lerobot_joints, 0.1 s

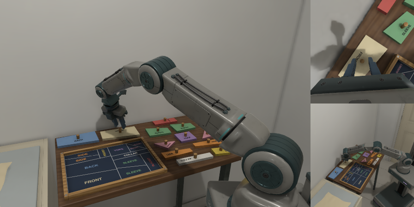R joints 37 61 -13 57 -12 57 81, 511 -539 56, -18 -33 -93, -88 48 0, 36. Torso joints 506. Base. Camera 340 449 554, 0 -93 -36, -100 -1 2
{"j1.pos": 37.4, "j2.pos": 61.0, "j3.pos": -13.1, "j4.pos": 57.2, "j5.pos": -11.9, "j6.pos": 57.2, "j7.pos": 81.3, "grip.pos": 32, "t1.pos": 506.2, "forward.pos": 0.0, "left.pos": 0.0, "turn_left.pos": 0.0}

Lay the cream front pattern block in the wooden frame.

{"j1.pos": 37.5, "j2.pos": 61.3, "j3.pos": -13.1, "j4.pos": 57.1, "j5.pos": -11.9, "j6.pos": 57.0, "j7.pos": 81.3, "grip.pos": 32, "t1.pos": 506.1, "forward.pos": 0.0, "left.pos": 0.0, "turn_left.pos": 0.0}
